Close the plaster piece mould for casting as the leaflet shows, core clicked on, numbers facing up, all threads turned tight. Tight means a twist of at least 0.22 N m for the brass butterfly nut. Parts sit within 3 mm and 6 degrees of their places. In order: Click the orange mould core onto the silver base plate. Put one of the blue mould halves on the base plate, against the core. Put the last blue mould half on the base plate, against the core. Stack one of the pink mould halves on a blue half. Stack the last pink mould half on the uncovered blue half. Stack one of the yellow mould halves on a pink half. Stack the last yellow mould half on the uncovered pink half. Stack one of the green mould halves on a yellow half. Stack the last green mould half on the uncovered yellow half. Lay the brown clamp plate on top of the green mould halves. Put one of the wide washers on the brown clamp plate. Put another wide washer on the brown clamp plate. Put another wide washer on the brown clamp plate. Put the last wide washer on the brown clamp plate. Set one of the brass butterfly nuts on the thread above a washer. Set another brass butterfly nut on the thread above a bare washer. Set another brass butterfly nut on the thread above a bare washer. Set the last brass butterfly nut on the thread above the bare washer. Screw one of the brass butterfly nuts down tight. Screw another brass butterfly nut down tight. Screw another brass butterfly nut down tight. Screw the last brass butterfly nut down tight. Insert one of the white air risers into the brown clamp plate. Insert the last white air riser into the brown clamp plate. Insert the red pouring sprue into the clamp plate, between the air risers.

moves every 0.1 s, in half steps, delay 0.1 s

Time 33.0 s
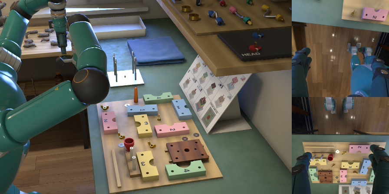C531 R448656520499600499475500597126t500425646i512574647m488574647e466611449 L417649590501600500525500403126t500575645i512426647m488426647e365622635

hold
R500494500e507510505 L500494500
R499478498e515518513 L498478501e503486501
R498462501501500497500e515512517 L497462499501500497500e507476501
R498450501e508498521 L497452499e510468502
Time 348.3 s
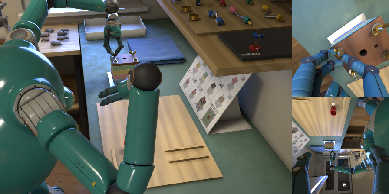C531 R486637480474564573406500467126t500425646i512574647m488574647e488664403 L461683662500600500591500458004t500513645i512484647m488500641e390611642

L500494500500490500500t500503499i500496500m500496500
L500488500500494500500t500505500i500495500m500490502
L500482500500496500500t500506501i500498500m500487504
L502480499t500504501m500487504
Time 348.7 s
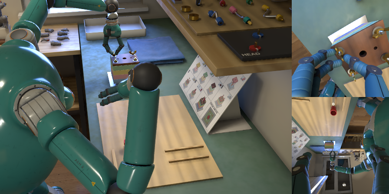C531 R486637480474564573406500467126t500425646i512574647m488574647e488664403 L461681662500600500593500464013t500517644i512480647m488494642e389611642

L503480496m500490503
L502482490500504500500t500498501i500503500m500496503
L505484470500510500500t500496499i500504499m500501501
L508484449500514500500t500498500i500503500m500500501
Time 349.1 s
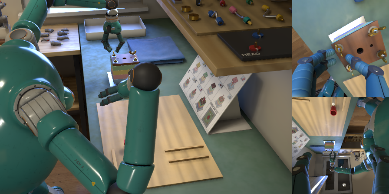C531 R486637480474564572406500467126t500425646i512574647m488574647e488664403 L462677660500600500593500463020t500519645i512481647m488483646e389609642

L512490425500520500500t500494498i500505499m500504499
L515498405498524501500t500501500i500500501m500499500
L517504395499528503500t500502501i500499500e520488495
L516506394501530502500t500503501e528486493
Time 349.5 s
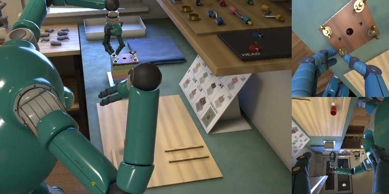C531 R486637480474564572406500467126t500425646i512574647m488574647e488664403 L464676642500600500586500449015t500516644i512484646m488485646e391608641

L517508391500528500500e532488493
L517508391498528501500
L518508393498530501500
L517510391498530501500
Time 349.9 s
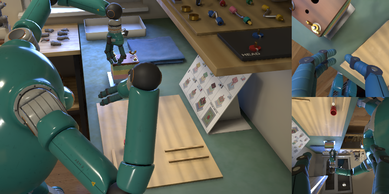C531 R486637480474564572406500467126t500425646i512574647m488574647e488664403 L468677618499600501572502431018t500518645i512483646m488483646e400605639

L517508391500528500500
L517508391500530500500e569484472
L517508391500530500500
L517508391500528500500
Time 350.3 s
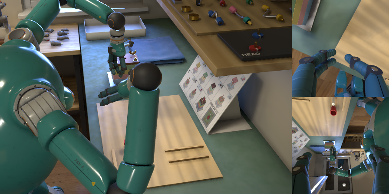C531 R486637480474564572406500467126t500425646i512574647m488574647e488664403 L472679594499600502554502416018t500518645i512483646m488483646e415603633

L518508393498528501500
L517508391498530501500
L517508391500530500500e580496440
L517508391500530500500e579494430
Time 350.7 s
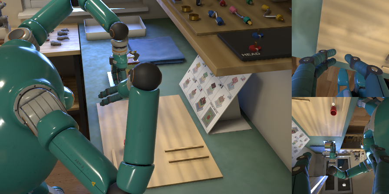C531 R486637480474564572406500467126t500425646i512574647m488574647e488664403 L476681569499600503534503406018t500518645i512483646m488483646e433603622

L518506393500528500500e572498429
L518506393500528500500e570504421
L517510391500530500500e566508416
L517508391500530500500
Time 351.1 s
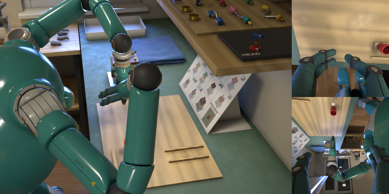C531 R486637480474564572406500467126t500425646i512574647m488574647e488664403 L480683545499600504512504401018t500518645i512483646m488483646e449603604

L517508391499528498500
L519508390499530498500
L518508393502530499500
L518508393502528499500
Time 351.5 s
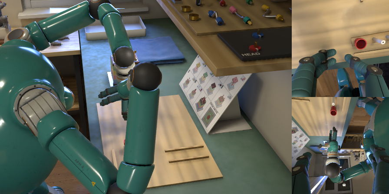C531 R486637480474564572406500467126t500425646i512574647m488574647e488664403 L484685521500600505489505401018t500518645i512483646m488483646e460607583

L516512398499528498500e521516407
L515520408499526498500
L511526432499518498500
L506530454499512498500
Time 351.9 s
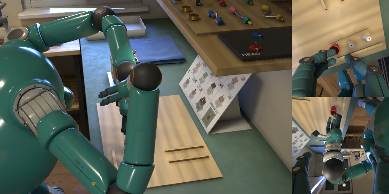C531 R486637480474564572406500467126t500425646i512574647m488574647e488664403 L487689499501600505470505405018t500518645i512483646m488483646e464612564

L504526476
L503520492
L502510499
hold
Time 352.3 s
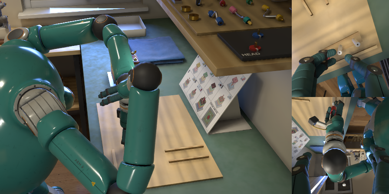C531 R486637480474564572406500467126t500425646i512574647m488574647e488664403 L488694495502600505467505406018t500518645i512483646m488483646e464615561

hold
L500516500
L503530501
L502532499
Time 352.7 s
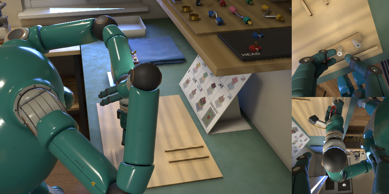C531 R486637480474564573406500467126t500425646i512574647m488574647e488664403 L488696495502600505467505406018t500518645i512483646m488483646e465617560

L500524500
L500514500
hold
hold
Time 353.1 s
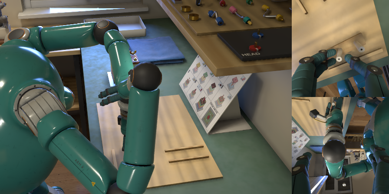C531 R486637480474564573406500467126t500425646i512574647m488574647e488664403 L488700495502600505467505406018t500518645i512483646m488483646e465619560

Lt500496500i500503500m500504500
Li500504500
Lt500496500i500504500m500504500
Lt500496500i500504500m500505500
Lt500496500i500504500
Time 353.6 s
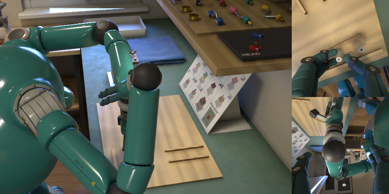C531 R486637480474564573406500467126t500425646i512574647m488574647e488664403 L488700495502600505467505406010t500514645i512486646m488487646e465619560

Lt500496500i500504500m500505500
Lt500496500i500504500m500505500
Lt500501500i500504500m500500499
Lt500501500i500504500m500499499
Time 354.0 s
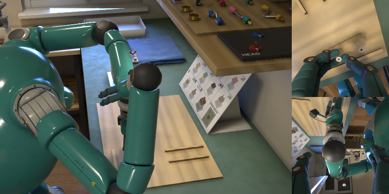C531 R486637480474564573406500467126t500425646i512574647m488574647e488664403 L488700495502600505467505406003t500511646i512491646m488490647e465619560

Li500505500
Lt500496498i500501499m500504499
Lt500495498
L500498500i500500499
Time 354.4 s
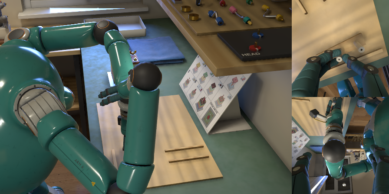C531 R486637480474564573406500467126t500425646i512574647m488574647e488664403 L488700495502600505467505406003t500511645i512493646m488490646e465619560

L500488500i500501499
L500476500t500497499i500502499
L499458507
L501444515500496500500
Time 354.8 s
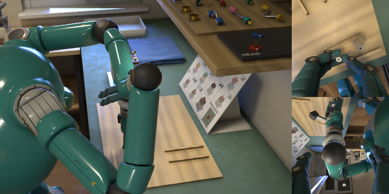C531 R486637480474564573406500467126t500425646i512574647m488574647e488664403 L488697495502600505467505406002t500511645i512493646m488490646e465616561

L499440534499490503500
L498446555499486503500m500504499
L498462577501480502500t500496499
L498478595502474504500e483474578
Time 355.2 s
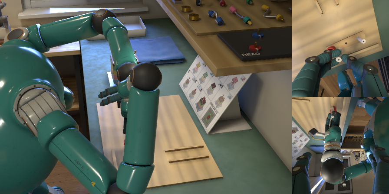C531 R486637480474564573406500467126t500425646i512574647m488574647e488664403 L488684504501600504475504403002t500511645i512493646m488491647e462608573

L498486604502472504500e477478585
L498486604502472504500m500505498e471480586
L498486604502470504500
L499484606500470504500
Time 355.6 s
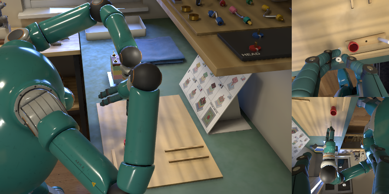C531 R486636480475564573406500467126t500425646i512574647m488574647e488664403 L488680530498600505499505400001t500510645i512493646m488491647e456604592

L497490606500472504500t500496498
L497488606502472504500
L498486604502472504500
L498486604499470503500e447492564
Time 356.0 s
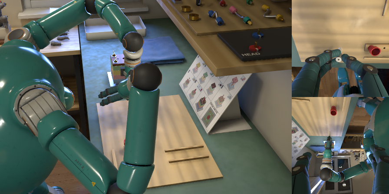C531 R486637480474564573406500467126t500425646i512574647m488574647e488664403 L487677553494600504521505402001t500510645i512493646m488491647e446603610

L497486606499470503500
L497486606499472503500
L499488606500472504500
L499488606502472504500
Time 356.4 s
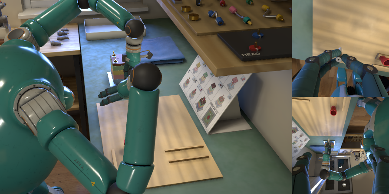C531 R486637480474564573406500467126t500425646i512574647m488574647e488664403 L486675574492600501539504408001t500510645i512493646m488491647e433603623

L499488606501472502500
L499486606499472503500e453502532
L497486606499470503500e457498526
L498486604501470502500
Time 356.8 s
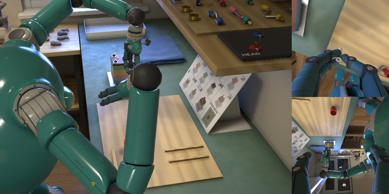C531 R486637480474564572406500467126t500425646i512574647m488574647e488664403 L486672598490599498559504419001t500510645i512493646m488491647e423604630

L499486606501472502500t500496499i500501500m500506498
L497490606499472503500
L499486606498472501500
L498486604498472501500
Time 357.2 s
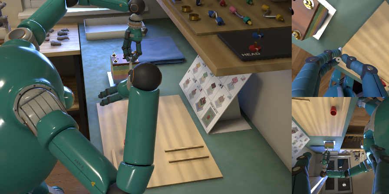C531 R486637480474564573406500467126t500425646i512574647m488574647e488664403 L485669621489599495575505434001t500510645i512493646m488491647e417606634

L496486605499472503500
L498488604501472502500e506506499
L499492601500472500500e516506496
L499498592500474500500
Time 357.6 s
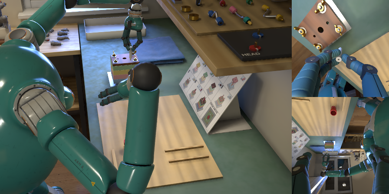C531 R486637480474564572406500467126t500425646i512574647m488574647e488664403 L485666644490599491588505452001t500510646i512493646m488491647e418608634

L497508575500480500500
L498516555501486502500
L500518531501492502500
L502518513
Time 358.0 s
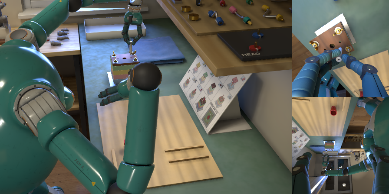C531 R486637480474564572406500467126t500425646i512574647m488574647e488664403 L484668659490599488594505465001t500510646i512493646m488491647e423612633

L500510504502498499500
hold
L500500500
hold
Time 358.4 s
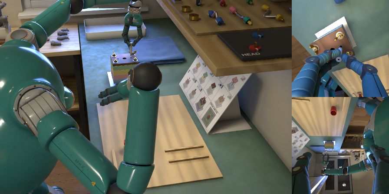C531 R486637480474564573406500467126t500425646i512574647m488574647e488664403 L484670660491599489594505466001t500510646i512493646m488491647e422613634

hold
L500504500
L502508499
L502512499
L502512499
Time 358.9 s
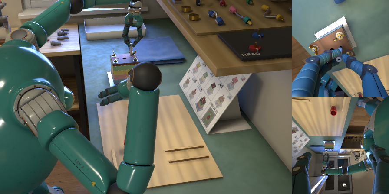C531 R486637480474564573406500467126t500425646i512574647m488574647e488664403 L484671660491599489594505466001t500510646i512493646m488491647e422614634

L502510499
L500510500
L500510500
L501508502502500499500
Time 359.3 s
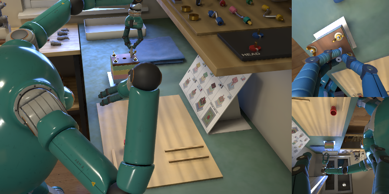C531 R486637480474564573406500467126t500425646i512574647m488574647e488664403 L485673660491599489594505466001t500510646i512493646m488491647e422615634

L501506497506500499500
L496506493512500496500
L497506490513500496500
L497506490512500496500
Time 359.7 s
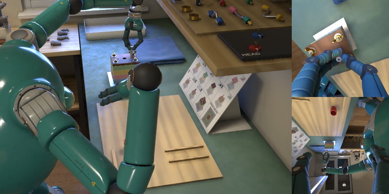C531 R486637480474564573406500467126t500425646i512574647m488574647e488664403 L484675659492600495594505466001t500510646i512493646m488491647e418613636

L499506494508500498500
L499508498
L500508500
hold
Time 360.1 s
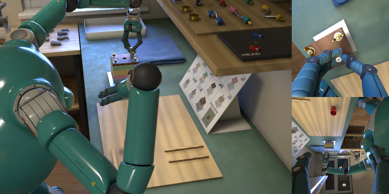C531 R486637480474564573406500467126t500425646i512574647m488574647e488664403 L484676658494600500594506467001t500510645i512493646m488491646e417612636

L500500500
hold
hold
hold
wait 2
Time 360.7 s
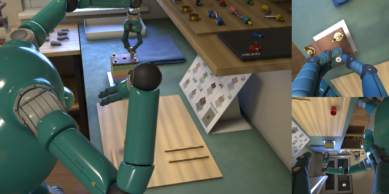C531 R486637480474564573406500467126t500425646i512574647m488574647e488664403 L484676658494600499594506467001t500510645i512492646m488492646e417612636

L500502500502500499500
L500502500510500497500
L499504498515500495500
L500506500
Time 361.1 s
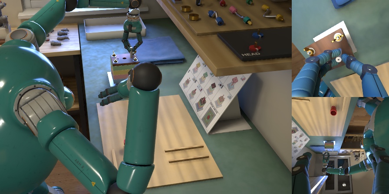C531 R486637480474564573406500467126t500425646i512574647m488574647e488664403 L484676658496600506594506467001t500510645i512492646m488492646e414611637

L498508501504500498500
hold
L501506502t500496498i500502499m500503499
L501506502
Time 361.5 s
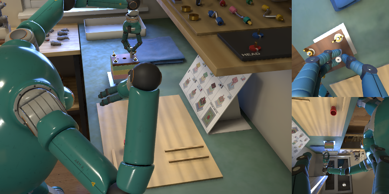C531 R486637480474564573406500467126t500425646i512574647m488574647e488664403 L484676658497600507594506467000t500509645i512493646m488492646e414611637

hold
L501500502
hold
hold
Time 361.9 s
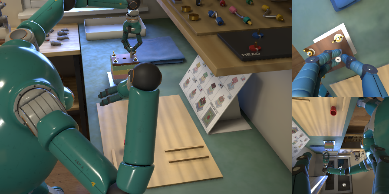C531 R486637480474564573406500467126t500425646i512574647m488574647e488664403 L484676658496600507594506467000t500509645i512492646m488492646e414611637

hold
L500500500
hold
hold
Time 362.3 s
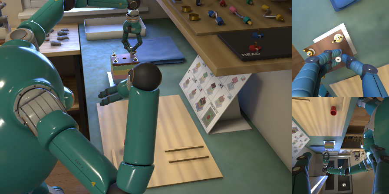C531 R486637480474564573406500467126t500425646i512574647m488574647e488664403 L484676658496600507594506467000t500509645i512492646m488492646e414611637

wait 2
Lt500498499i500500499m500501499
Lt500504500i500495500m500496500
Lt500509500i500490500m500491500
Lt500510501i500490501m500490501
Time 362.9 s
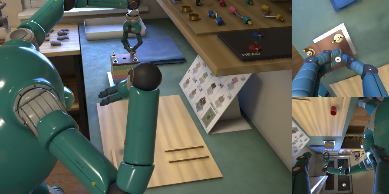C531 R486637480474564573406500467126t500425646i512574647m488574647e488664403 L484676658496600507594506467007t500513645i512488646m488488646e414611637

Li500491501m500491501
Li500494501m500494501
Lt500501500i500498500m500498500
Li500501500m500501500
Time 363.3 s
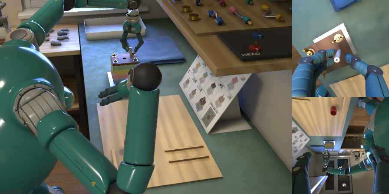C531 R486637480474564573406500467126t500425646i512574647m488574647e488664403 L484676658496600507594506467023t500520646i512480647m488480647e414611637

L500494500
L499486498
L500474487500504500500
L500466473500508500500t500498500i500502500m500502500
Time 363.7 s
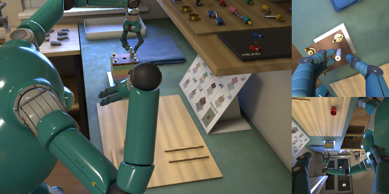C531 R486637480474564572406500467126t500425646i512574647m488574647e488664403 L484673657497600507594506466021t500520645i512481647m488481647e413609637

L501468448500514500500t500497499i500502499m500503499
L503478425498522501500t500499500i500501500m500501500
L503490407498526501500
L502500396498528501500
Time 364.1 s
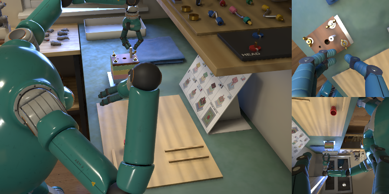C531 R486637480474564573406500467126t500425646i512574647m488574647e488664403 L485668642498600508588506452018t500518645i512483646m488483647e411606636

L502504392498530501500e507486492
L503504389498530501500e516484488
L502506392498530501500e524488486
L502506392496530502500
